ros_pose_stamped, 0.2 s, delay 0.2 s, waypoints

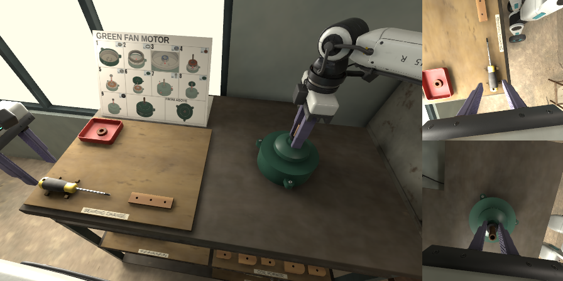R 552 -135 126, 0 0 -100, -100 -5 0, 31. L 328 496 107, 0 0 -100, -100 -5 0, 56. Base. Head 12 49. Camera 147 16 534, 64 14 -75, 21 -98 0
right_pose: {position: {x: 0.5519, y: -0.1347, z: 0.1264}, orientation: {x: 0.724, y: -0.689, z: -0.001, w: 0.002}}
right_gripper: {position: 0.0309}
left_pose: {position: {x: 0.3277, y: 0.4955, z: 0.1068}, orientation: {x: 0.726, y: -0.688, z: 0.000, w: 0.001}}
left_gripper: {position: 0.0557}
base: {forward: 0.0000, left: 0.0000, turn_left: 0.000}
head: {pan: 0.210, tilt: 0.851}

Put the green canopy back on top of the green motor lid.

right_pose: {position: {x: 0.5519, y: -0.1347, z: 0.1154}, orientation: {x: 0.724, y: -0.690, z: -0.003, w: 0.002}}
right_gripper: {position: 0.0559}
left_pose: {position: {x: 0.3276, y: 0.4957, z: 0.1059}, orientation: {x: 0.726, y: -0.688, z: 0.002, w: 0.002}}
base: {forward: 0.0000, left: -0.0001, turn_left: 0.000}
